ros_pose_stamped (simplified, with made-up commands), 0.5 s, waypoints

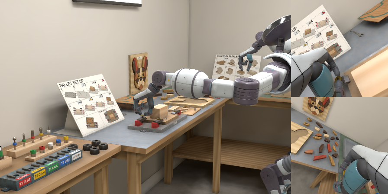R 569 -332 224, -1 0 -100, 100 -1 -1, 14, tips 22 34 153, 23 82 155, 8 55 93. L 599 786 62, 5 2 -100, -96 -26 -5, 6, tips 24 -39 133, 27 -75 136, 9 -55 78. Base. Camera -806 2355 555, 65 -74 -18, -75 -66 -1
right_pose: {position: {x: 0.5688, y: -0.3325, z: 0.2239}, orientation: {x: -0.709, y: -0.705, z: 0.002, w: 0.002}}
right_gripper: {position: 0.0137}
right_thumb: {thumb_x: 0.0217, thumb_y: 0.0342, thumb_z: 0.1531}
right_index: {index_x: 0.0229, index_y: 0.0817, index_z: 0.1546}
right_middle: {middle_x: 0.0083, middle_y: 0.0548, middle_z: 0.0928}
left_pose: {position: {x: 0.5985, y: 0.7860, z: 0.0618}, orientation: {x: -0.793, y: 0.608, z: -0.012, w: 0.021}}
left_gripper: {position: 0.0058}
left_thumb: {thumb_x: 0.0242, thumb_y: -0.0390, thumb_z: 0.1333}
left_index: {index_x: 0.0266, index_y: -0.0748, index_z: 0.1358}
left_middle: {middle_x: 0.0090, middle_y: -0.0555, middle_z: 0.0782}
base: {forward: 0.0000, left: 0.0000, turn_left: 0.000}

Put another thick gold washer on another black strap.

right_pose: {position: {x: 0.5691, y: -0.3323, z: 0.2238}, orientation: {x: -0.709, y: -0.705, z: 0.002, w: 0.002}}
right_gripper: {position: 0.0140}
right_thumb: {thumb_x: 0.0219, thumb_y: 0.0342, thumb_z: 0.1531}
right_index: {index_x: 0.0228, index_y: 0.0816, index_z: 0.1545}
right_middle: {middle_x: 0.0083, middle_y: 0.0551, middle_z: 0.0923}
left_pose: {position: {x: 0.5985, y: 0.7859, z: 0.0510}, orientation: {x: -0.793, y: 0.608, z: -0.012, w: 0.021}}
left_gripper: {position: 0.0000}
left_thumb: {thumb_x: 0.0251, thumb_y: -0.0449, thumb_z: 0.1309}
left_index: {index_x: 0.0275, index_y: -0.0691, index_z: 0.1333}
left_middle: {middle_x: 0.0090, middle_y: -0.0555, middle_z: 0.0781}
base: {forward: 0.0000, left: 0.0001, turn_left: 0.000}
